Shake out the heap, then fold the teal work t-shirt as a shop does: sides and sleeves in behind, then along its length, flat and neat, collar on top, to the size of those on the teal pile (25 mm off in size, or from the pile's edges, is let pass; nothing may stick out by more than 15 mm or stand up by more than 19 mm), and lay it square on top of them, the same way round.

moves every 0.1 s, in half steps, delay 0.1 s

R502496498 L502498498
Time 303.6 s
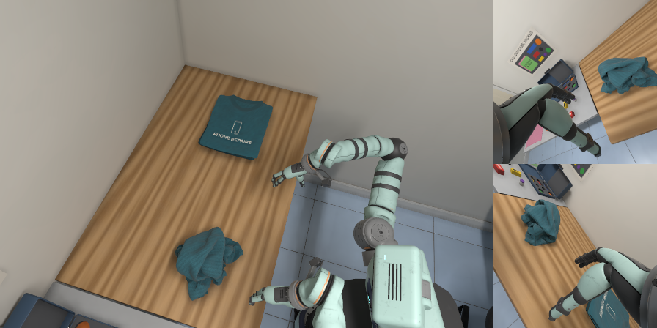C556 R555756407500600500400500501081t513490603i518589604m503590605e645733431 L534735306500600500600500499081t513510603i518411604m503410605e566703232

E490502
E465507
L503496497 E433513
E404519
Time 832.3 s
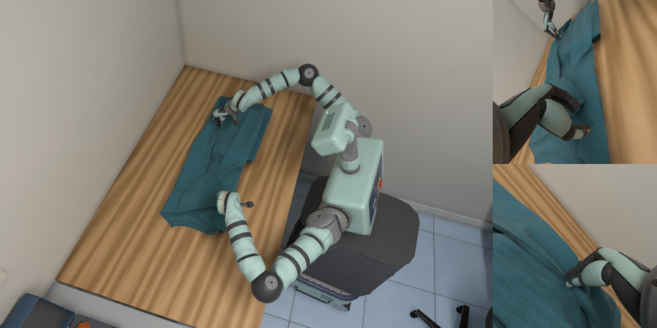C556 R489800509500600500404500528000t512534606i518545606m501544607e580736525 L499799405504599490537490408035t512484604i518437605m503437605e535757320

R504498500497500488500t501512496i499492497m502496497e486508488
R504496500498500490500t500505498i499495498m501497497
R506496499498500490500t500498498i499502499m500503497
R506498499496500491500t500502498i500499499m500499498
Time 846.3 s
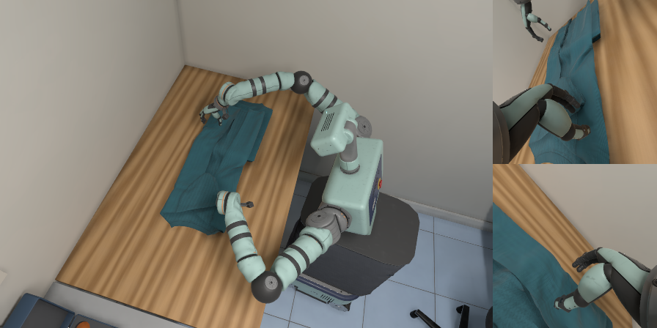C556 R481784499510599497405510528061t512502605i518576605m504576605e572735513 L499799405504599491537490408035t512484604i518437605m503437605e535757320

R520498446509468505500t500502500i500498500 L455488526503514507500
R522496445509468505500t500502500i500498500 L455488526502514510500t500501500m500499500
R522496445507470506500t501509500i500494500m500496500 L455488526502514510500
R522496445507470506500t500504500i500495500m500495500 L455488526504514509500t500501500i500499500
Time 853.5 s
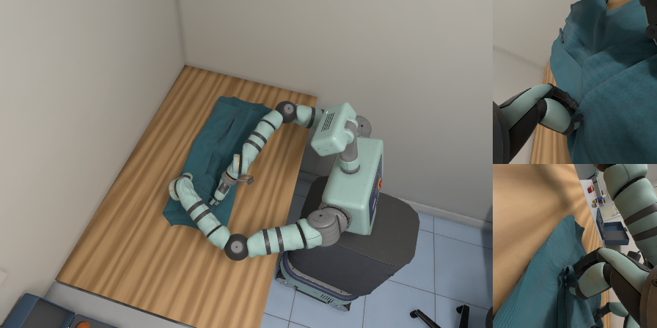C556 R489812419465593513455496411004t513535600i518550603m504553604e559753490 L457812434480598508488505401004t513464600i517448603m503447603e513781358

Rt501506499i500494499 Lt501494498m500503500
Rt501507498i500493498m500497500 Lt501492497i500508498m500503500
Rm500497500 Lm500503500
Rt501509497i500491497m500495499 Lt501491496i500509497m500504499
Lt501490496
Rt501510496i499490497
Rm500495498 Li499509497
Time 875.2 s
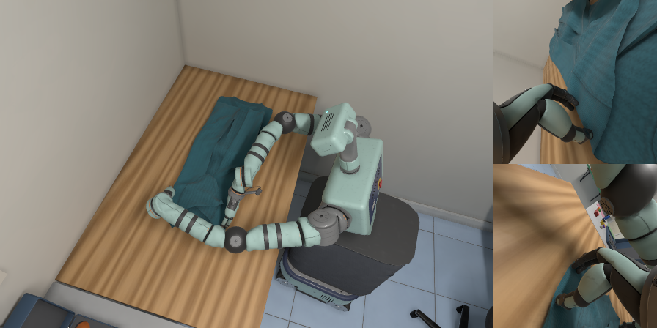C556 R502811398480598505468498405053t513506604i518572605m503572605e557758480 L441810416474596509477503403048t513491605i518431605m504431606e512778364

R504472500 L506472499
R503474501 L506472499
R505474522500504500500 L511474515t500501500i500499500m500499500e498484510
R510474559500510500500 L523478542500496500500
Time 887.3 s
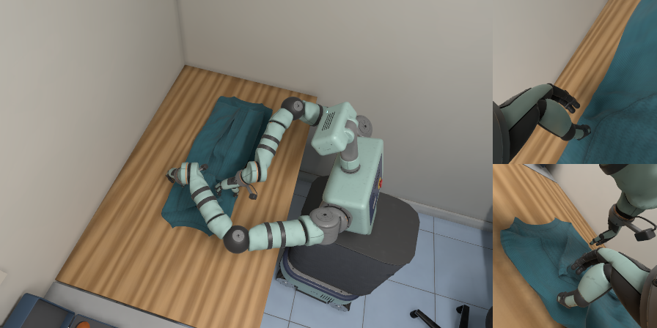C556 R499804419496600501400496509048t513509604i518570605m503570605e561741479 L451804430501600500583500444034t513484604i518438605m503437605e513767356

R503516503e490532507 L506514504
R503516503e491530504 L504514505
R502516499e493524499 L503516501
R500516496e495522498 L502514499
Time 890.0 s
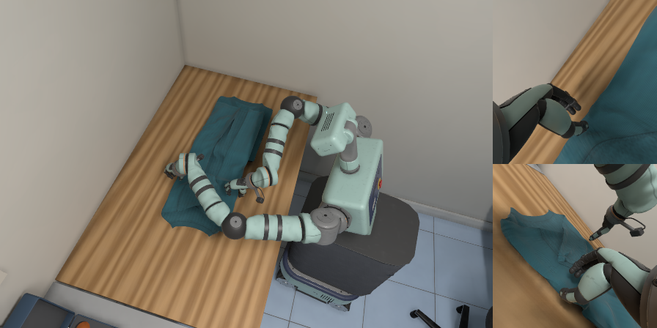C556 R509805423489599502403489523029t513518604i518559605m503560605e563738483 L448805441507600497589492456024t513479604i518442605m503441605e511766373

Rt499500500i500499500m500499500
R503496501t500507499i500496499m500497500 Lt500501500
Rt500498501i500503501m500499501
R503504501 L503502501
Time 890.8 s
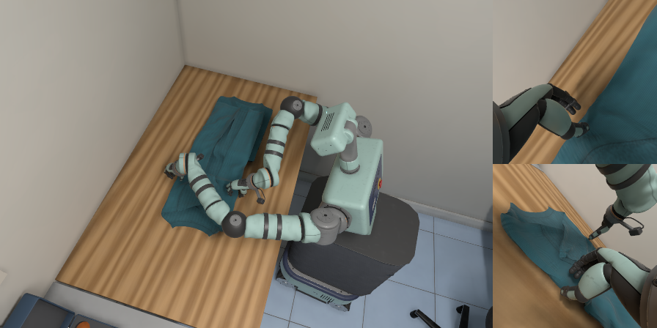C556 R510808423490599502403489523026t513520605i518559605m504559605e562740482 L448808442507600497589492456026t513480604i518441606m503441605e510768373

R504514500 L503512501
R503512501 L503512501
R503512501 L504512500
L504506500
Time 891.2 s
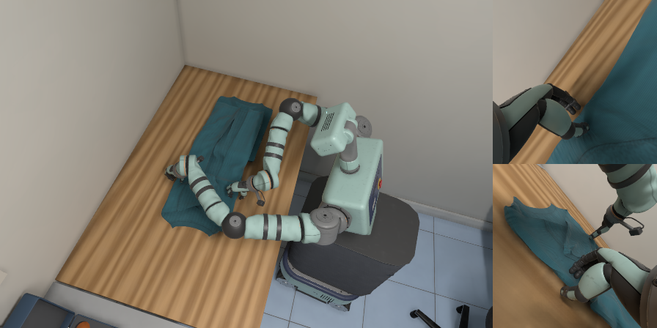C556 R510812423490599502403489523026t513520605i518559605m504559605e561742482 L448812442507600497589492456026t513480604i518441606m503441605e510770373

hold
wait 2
Rt500501500i500498500m500498500 Lt500499501i500502500m500502500
Rt500505499i500497500m500499500 L504498498t500496500i500504499m500501500
R501498502t501512497i500493498m500497499 Lt500499500i500503500m500502500
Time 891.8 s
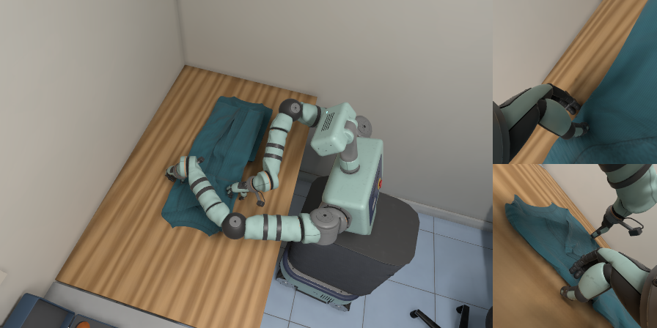C556 R510812423490599502403489523025t513520605i518558605m504558605e561742482 L448812442507600497589492456025t513480604i517442606m503442605e510770373

Rt501514497i500492498m500496499 L504496498499498498500t500497500i500503500
R500498500501500502500t501515495i500490497m500495498 Lt500491498i500505499m500503499
Rt499495502i500502501m500500501 Lt500496500i500503500m500504500
R503498501501500502500 L504496500497500499500t500495499i500503499m500502500
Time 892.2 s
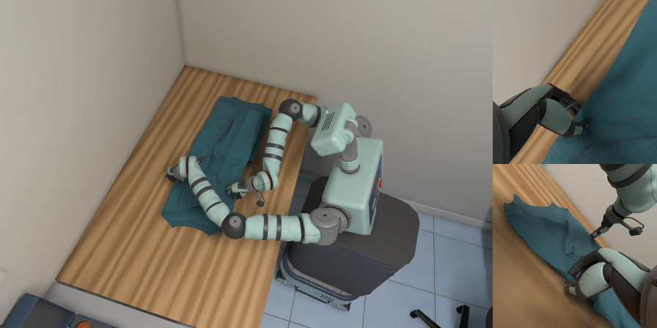C556 R509813423489599503403489523007t514534602i518551604m504555604e561742482 L448813441508600496590491456019t513476604i517446605m503443605e510770373

R503498501t500499501i500500501m500499501 Lt501490497i500507498m500504499
R501496502502500504500t501512496i500492498m500495499 L504496500499500498500t502482494i500513496m500506498
Rt502515495i500490497m500495498
R502498499500500504500t502514494i499490496m500494498 L504496498499502498500m500504498
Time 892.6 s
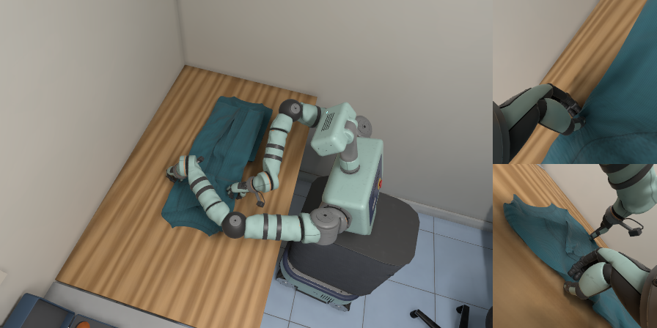C556 R509812423487599504403487523003t513535602i518549604m504553604e561742481 L448812441510599495589489457003t514466602i518453604m504450604e510770374

R502498499500500504500i499492497 L504496500498502496500t501488495i499509496m500504499
R503496501502500504500t501510496 L504496500498500496500
R503496501500500504500 L504496500498500496500i499510496
R503496501500500504500t501511496i500491497m500496499 L504496500498500496500t501487495m500504499
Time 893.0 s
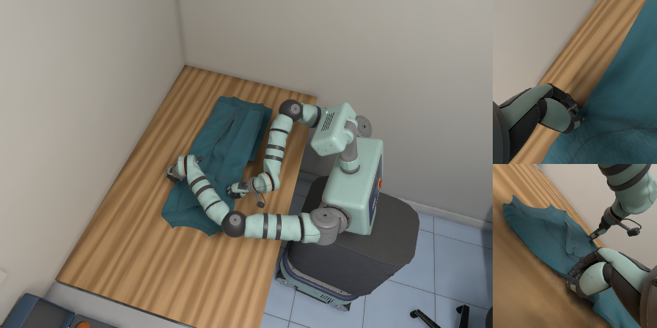C556 R509812423484599504404484522000t513537601i517549604m503550604e561742481 L448812441512599494589487456001t514466602i518453604m503451604e510770375

R501496502502500506500 L502496499497500497500
Ri500490497 Li499511496
Rt501512495m500496498 L504496500t501486494m501505498
Ri499489496m500495498
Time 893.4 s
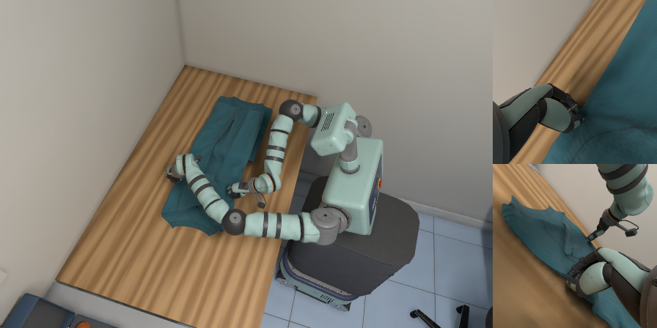C556 R509812423481598505404481522000t514537602i518549604m503550604e561742480 L448812441514599493588484456001t514466603i518453604m503451604e511769376

hold
Li499512495
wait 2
R505488502 L503488501
R507478501 L502478504
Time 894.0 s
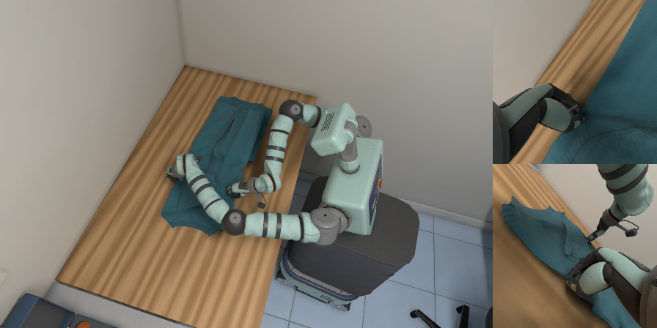C556 R509812423482598505404481522000t513537602i516549605m503549604e561741481 L448812441514599493588484456001t515466603i519454604m504452604e510769376

R508474503 L502472506
R507474506 L504472505
R508472508 L506472508
R507472510 L507472512501502502500
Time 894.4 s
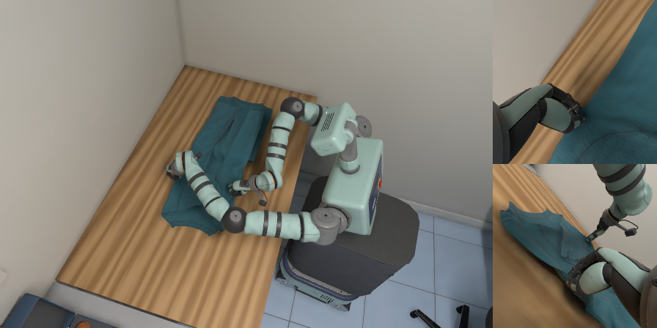C556 R510807424482598505404481522000t513537602i516549605m503549604e563737482 L448807442514599493588484456001t514466603i519454604m504452604e511766378

R507470512 L507470512
R507470512 L507468512501504502500
R507470512 L507468512
R507472512 L507472510501502502500
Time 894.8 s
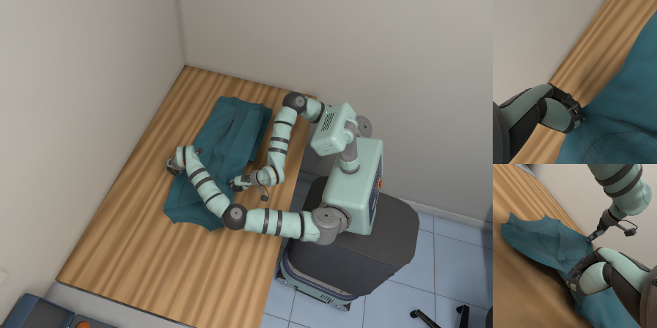C556 R511801426481598505404481522000t513537602i516549605m503549604e565734485 L449801445513599493588486454001t515466603i519454604m504452604e511764380

R508482508 L506482508
hold
hold
hold
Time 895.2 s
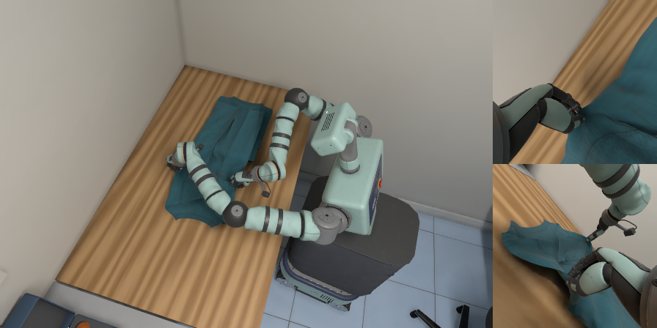C556 R511799428482598505404481522000t513537602i516549605m503549604e565732486 L449799446512599493587486454001t515466603i519454604m504452604e511763381

hold
R503496503 L505494502
R507486512 L507484512500502500500
R512476523499500498500 L512476523501504502500e504486524
R515472530 L515472529502506504500
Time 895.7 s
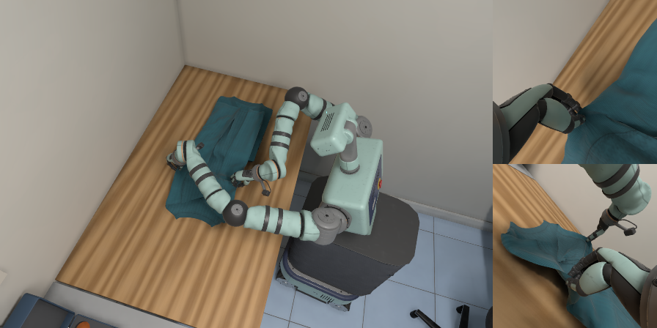C556 R512796430482598505404482522000t513537602i516549605m503549604e567730489 L450797448512599493587486452001t515466603i519454604m504452604e511761382

R515472530 L513470529
R513474529499502498500 L512472528502504504500
R513474529 L513472529502506504500
R513476529499498498500 L515476529503506503500
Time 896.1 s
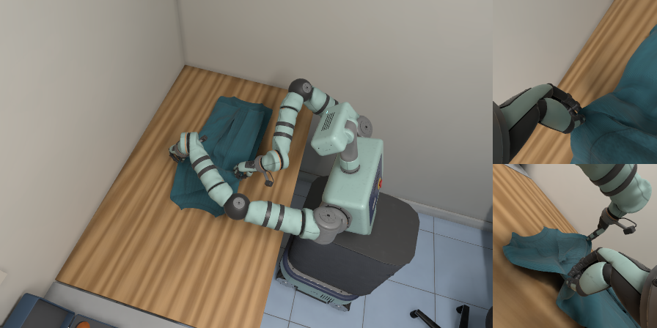C556 R515792436483598504404482523000t513537602i516549605m503549604e569728494 L452792454509599494585489449001t515466603i519454604m504452604e512759386

R513480531 L515480530503506503500
R514482533501498497500 L516482532502508504500
R514482533501498497500 L516482532501508502500
R513482531499498498500 L515482530501508502500
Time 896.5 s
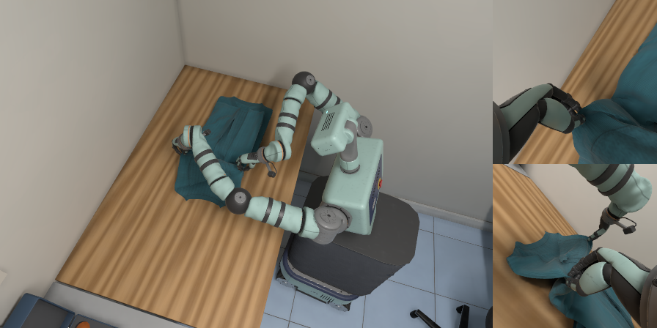C556 R517788444484599504404484521000t513537602i516549605m503549604e574725504 L455787462507600495582491444001t515466603i519454605m504452604e513757392

R513482531499496498500 L515482530502508504500t500485494
R513486531 L515484530504508505500
R513490531 L515488530504506505500
R513490531 L515490529504506505500
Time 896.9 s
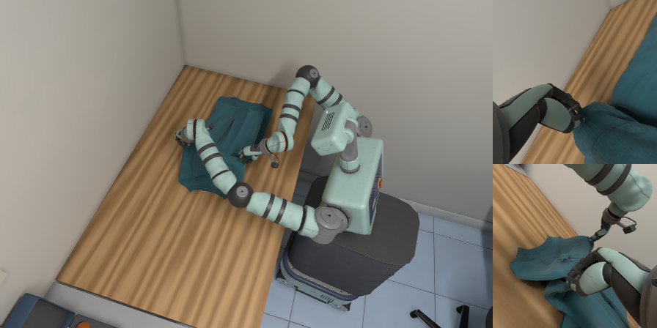C556 R520785450485599503403485519000t513537602i516549605m503549604e577725510 L457785468505600497579494439001t515466603i519454605m504452604e515756395

R513490531499500498500 L515490530504508505500
R513492531 L515490530504508505500
R513492529501502497500 L514492527504508505500
R510492518 L512494517
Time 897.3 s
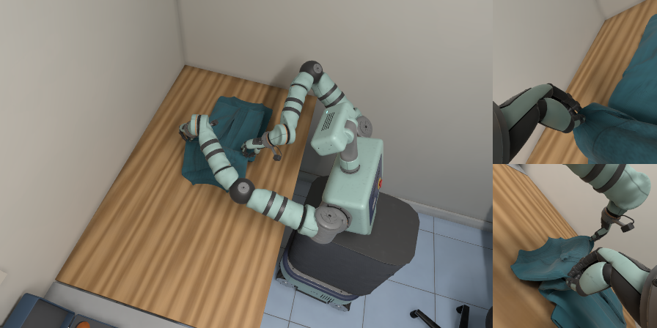C556 R522784457486599503403486519000t513537602i516549605m503549604e581725517 L459784475501600499576499435001t515466603i519454605m504452604e516756399

hold
hold
hold
hold
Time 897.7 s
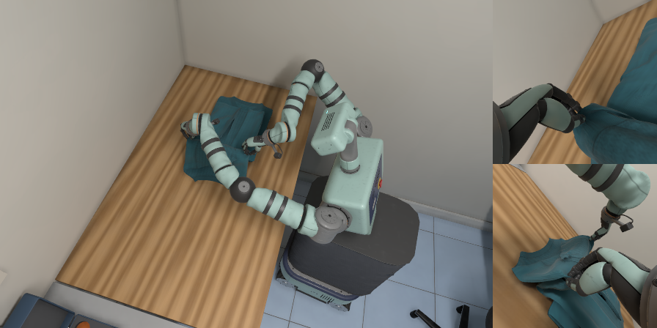C556 R523783458487599503403486520000t513537602i516549605m503549604e583724518 L460783477501600500575500434001t515466603i519454605m504452604e516756400

hold
L503496497
R501498497 L504496494
hold
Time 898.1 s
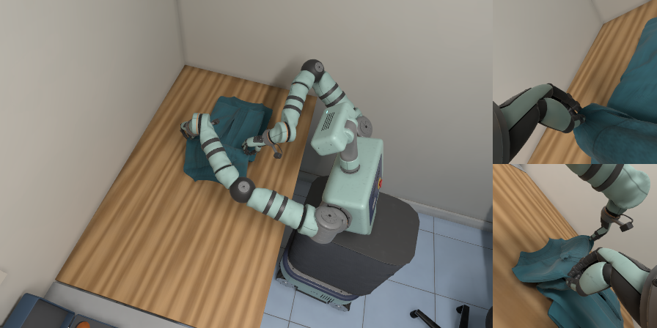C556 R523783458487599503403486520000t513537602i516549605m503549604e583724518 L460783477501600500575500434001t515466603i519454605m504452604e516756400

hold
hold
R504496498
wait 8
R502496499
R501496497500498500500 L502498495 B500500499
R500496491 L499498487501498502500 B500500497
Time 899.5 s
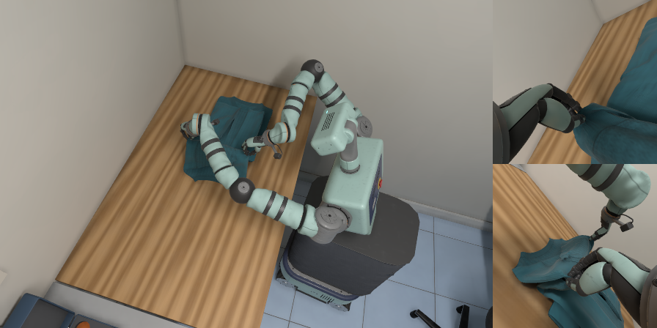C556 R523784458487599503403486520000t513537602i516549605m503549604e582724518 L460783476501600500575500434001t515466603i519454605m504452604e516756400

R499498487500498500500 L498496481 B500499494
R497498484500496500500 L496496476500496500500 B500499492
R496496482498496501500 L494496472 B500499490
R495496478498496501500 L493496466500496500500 B501499488
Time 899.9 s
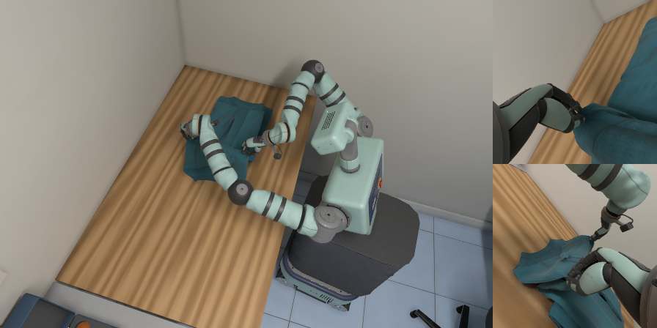C556 R523784458487599503403487519000t513537602i516549605m503549604e583725518 L460784476500600500575500434001t515466603i519454605m504452604e514757398

R494496472501494502500 L491496458500494500500 B501498486
R492498469501492502500 L489498454500492500500e491498467 B500498484
R493496468500492500500 L490496452500492500500 B500498483
R493496463500492500500 L489494447500492500500 B501498481
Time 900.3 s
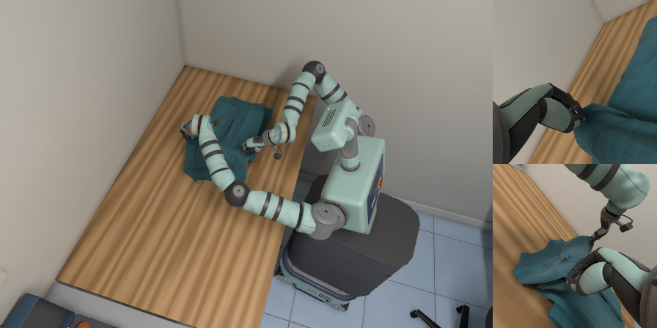C556 R522784458486599503403486519000t513537602i516549605m503549604e585725517 L460784476500600500576500435001t515466603i519454605m504452604e511757396

R491496462500492500500 L486496442500492500500 B501498480
R488498461500492500500 L482498442500492500500 B501498479
R488496458498492501500 L484496438498492501500 B501498478
R489496458498490501500 L484496437497492499500 B500498477
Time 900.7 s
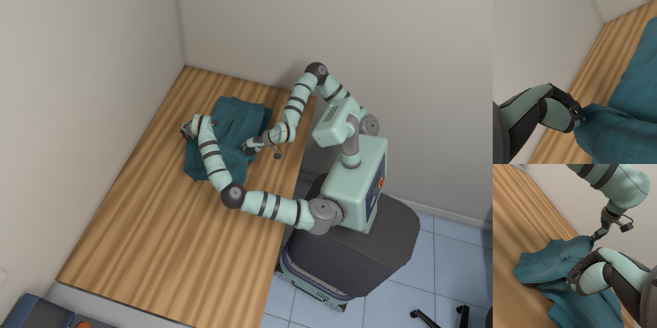C556 R522784458487599503403487519000t513537602i516549605m503549604e586726516 L460784476500600501576500434001t515466603i519454605m504452604e508757394

R490496457500490500500 L485496437499490498500 B500498477
R491496456500492500500 L484494434500490500500 B501497477
R490498456499490503500 L483496434500492500500 B501497477
R489498459499490503500 L483498439500492500500 B501498478
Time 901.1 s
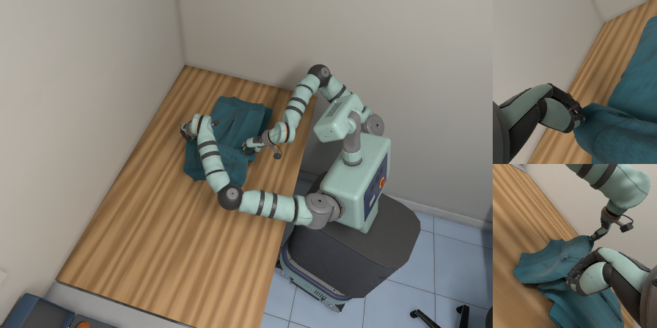C556 R522783457487599503403487520000t513537602i516549605m503549604e589727515 L460783475500600500576500435001t515466603i519454605m504452604e506757393

R489496461500492500500 L484496440500490500500 B500498478
R490496460500492500500 L486494441500490500500 B500498478
R492496460498492501500 L489494443500492500500 B501498479
R493496465498492501500 L488496446500494500500 B501498481
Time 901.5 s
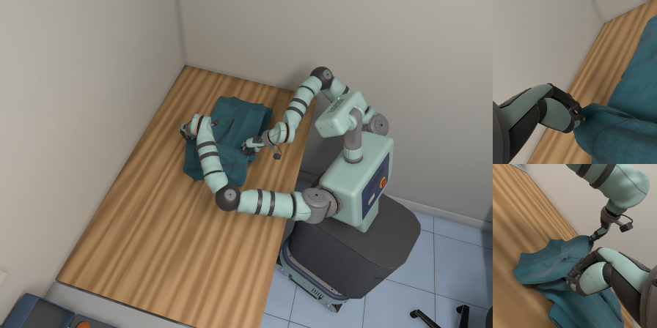C556 R522783458487599503403486520000t513537602i516549605m503549604e593729513 L460783475500600501576500435001t515466603i519454605m504452604e504757392

R492498468498492501500 L486498452497494500500e503494469 B500498483
R493498470500492500500 L488496455497492500500 B500498484
R495496473500494500500 L492494460500494500500 B501498485
R496496477500496500500 L494496466500496500500 B501499487
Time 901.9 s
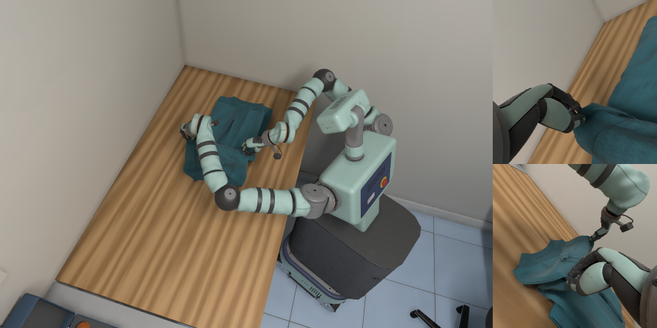C556 R522784458487599503403486519000t513537602i516549605m503549604e595730512 L460784475500600500576500435001t515466603i519454605m504452604e504756392

R497496481500496500500 L493496471500496500500 B500499489
R498496483499496501500 L494496476500496500500 B500499491
R500496486 L499494482 B500499494
R502496493501498501500 L500496489500498500500 B500500496
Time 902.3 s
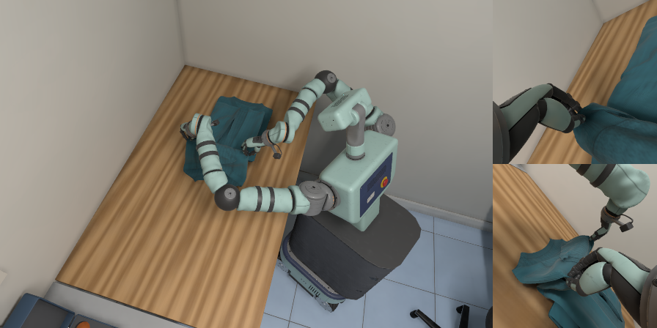C556 R522784458487599502403486520000t513537602i516549605m503549604e596731511 L460784476500600500575500434001t515466603i519454605m504452604e504756392

R502496496
L501496499
hold
R504496501
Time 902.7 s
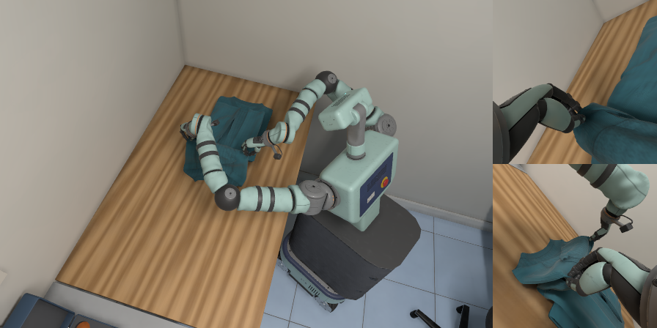C556 R522784457486599503403486519000t513537602i516549605m503549604e596731511 L460784475501600500576500434001t515466603i519454605m504452604e504756392

hold
hold
hold
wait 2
R508494514500502500500 L510494516
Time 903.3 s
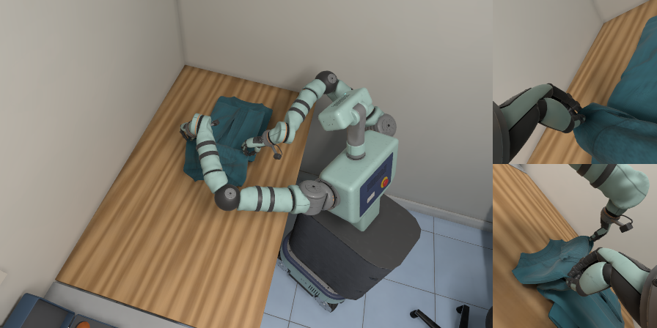C556 R522784458486599503403486519000t513537602i516549605m503549604e596731511 L460784475501600500576500434001t515466603i519454605m504452604e504756392

R514494531 L514492531499500499500
R516494537500504500500 L515492538
R516492537 L515492538
R515492533500504500500 L516492534499502499500
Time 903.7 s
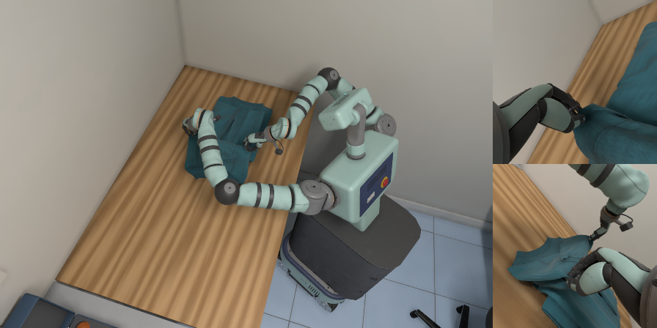C556 R525783465486599503403486521000t513537602i516549605m503549604e600730517 L462783483502600499575498434001t515466603i519454605m504452604e503755399

R515492533500504500500 L516492534
R514492534500504500500 L515490536
R515494536500504500500 L515492536499500501500
R516498537500504500500 L516498537497500500500
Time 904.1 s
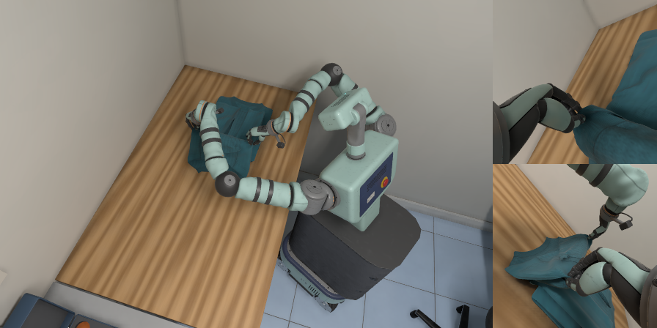C556 R527782473486599504404486524000t513537602i516549605m503549604e604730522 L465782491502600498575497434001t515466603i519454605m504452604e503755407

R518502539 L516500540
R516504540501504499500 L515502538
R515504538 L515504538500500500500
R516504537500502500500 L516504537
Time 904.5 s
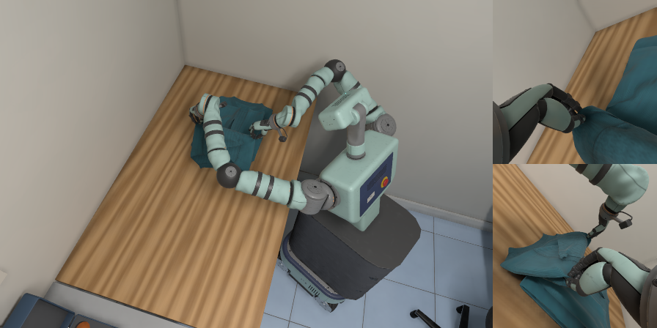C556 R530783481487599504405486527000t513537602i516549605m503549604e608731529 L468783500503600497575496434001t515466603i519454605m504452604e504756416

R516504537500502500500 L516504537500500500500
R515508533500502500500 L515506533
R512510527 L514510529
R511512526 L511510526
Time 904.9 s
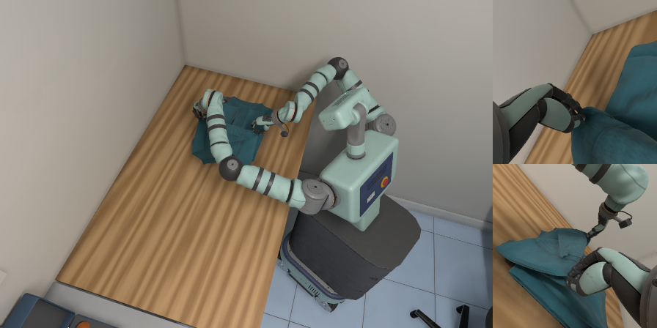C556 R533786489487599504405486528000t513536602i516549605m503549604e612733534 L470786507504600497575495434001t515466603i519454605m504452604e506757423

R511512526 L511510526
R511510526 L512512524
R511510523 L511510523
R508506514 L508504514
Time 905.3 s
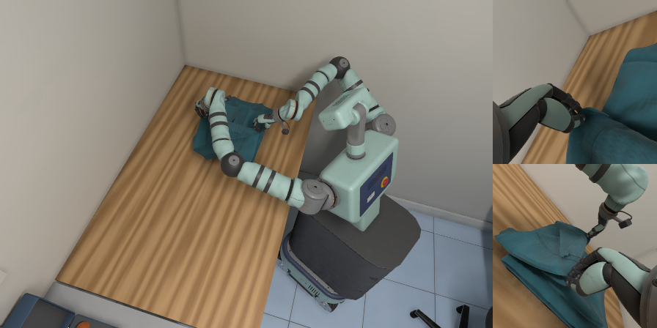C556 R534789495487599504405486528000t513536602i516549605m503549604e615736539 L472789513504600497575495434001t515466603i519454605m504452604e507758428

L506498503500500500500
hold
hold
hold
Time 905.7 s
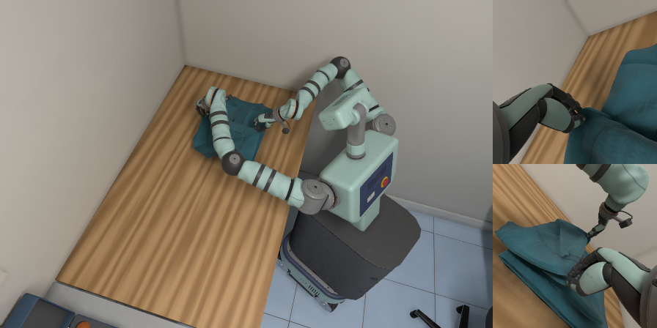C556 R535789495487599504405486528000t513536602i516549605m503549604e616736539 L472789514504600497575495434001t515466603i519454605m504452604e508758428

hold
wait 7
R507506510 L506504509499498499500
R510514519500500503500 L508512520497494497500
R509518524 L509516524497492497500
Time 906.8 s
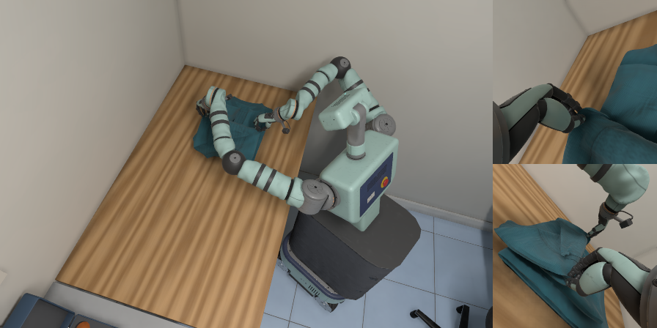C556 R535791497486599504405485528000t513536602i516549605m503549604e617737541 L473791516505600496576493436001t515466603i519454605m504452604e509759432

R509518524500500503500 L510514521497494497500
R510514516 L508510514499496499500
R507510507501500501500 L507506510500496500500
R506508506 L506506506500496500500
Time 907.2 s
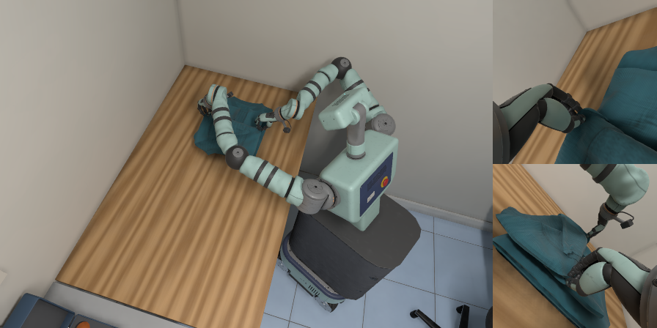C556 R537795501484599504405484528000t513536602i516549605m503549604e619741544 L474794520507600494579491439001t514466603i519454605m504452604e511760437

R504508507501500501500 L506506506
R506508509 L506506509499498499500
R506508509 L506504509499496499500
hold
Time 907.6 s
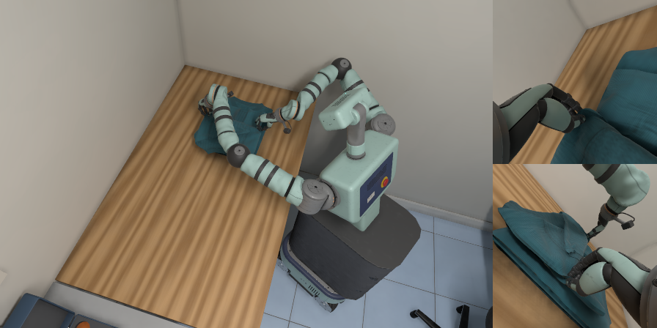C556 R537798503484599505405483528000t513536602i516549605m503549604e620742545 L474796522508599493580490441001t514466603i519454605m504452604e513760440

L504498499m500505498
hold
hold
R503498500
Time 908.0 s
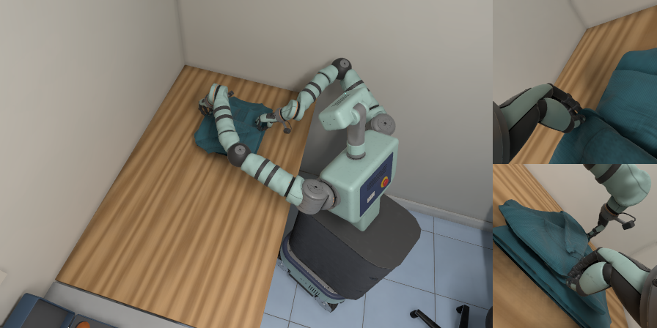C556 R537798503484599505405483528000t513536602i516549605m503549604e620742545 L475796522508599494580490441001t514466603i519454605m504452604e513761440

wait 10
R503500500 L503498497
R503504500 L501500499
R504502499
R506500497499500496500 L501498501501500501500i498511496
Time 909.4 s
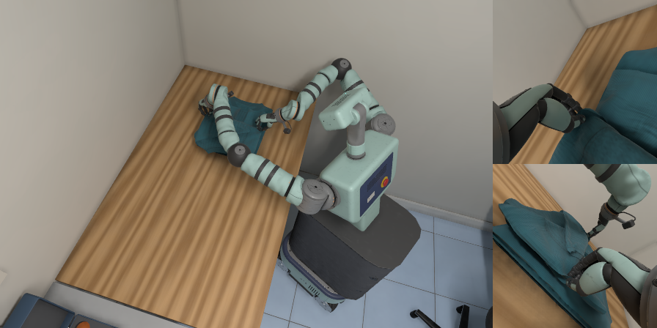C556 R537799503484599505405483528000t513536602i516549605m503549604e620743545 L474797522508599494580490441001t514466603i519454605m504452604e513761440

R506498497497500494500t502508497i501492497m501497499 L499498501503500503500t500490496i498508497m500503499
R506496497497500494500t501498500i501498499m501500500 L497498500503500503500t499499499i499500499m499499500
R507496499497500494500t500492502i501503501m500502501 L500498500503500503500t499506501i499495500m499497501
R507498499500500494500t499490502i500505501m500503501 L500496500t499506502i500494501m500496501
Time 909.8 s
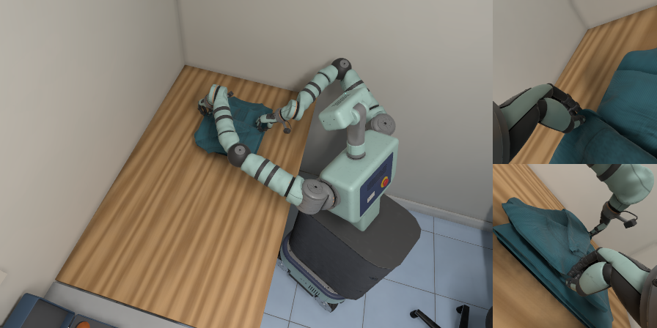C556 R538799503488599503405487528002t513535603i518548604m504550604e620742545 L474797522507600495580492441003t514468603i518453605m504451604e512761439

R509498497500500494500t499489502i500506501m500504501 L499496501503500503500t499509502i500492501m500495501
R507496496497500494500t500494501i500503501 L499496501i500496500
R506496497497500494500t500496500i500503500m500504500 L497498500501500504500t500505500i500496500m500496500
R507496499500500494500m500502500 L497496500t500501500i500499500m500499500
